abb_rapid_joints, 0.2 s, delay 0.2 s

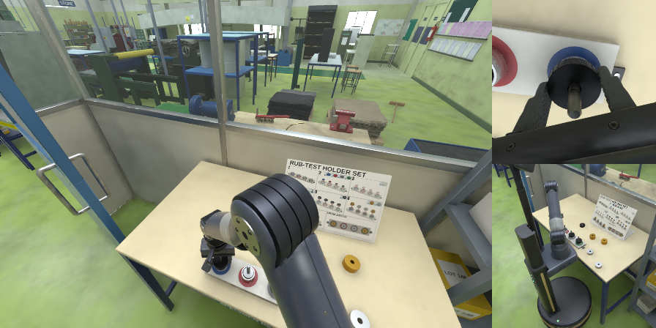R joints -60 46 90 1 44 -146, 286 393 56, -1 0 -100, -43 90 0, 57. Torso joints 534. Base. Camera 21 187 753, 74 29 -61, 37 -93 0
MoveAbsJ [-59.8,46.1,90.0,0.6,44.2,-146.1], vmax, fine, tool0;
g_MoveTo 56.8;
Set_torso [533.7];
Set_base [0.0,0.0,0.0];

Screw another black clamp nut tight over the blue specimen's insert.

MoveAbsJ [-59.9,46.2,90.0,0.3,44.1,-94.5], vmax, fine, tool0;
g_MoveTo 46.3;
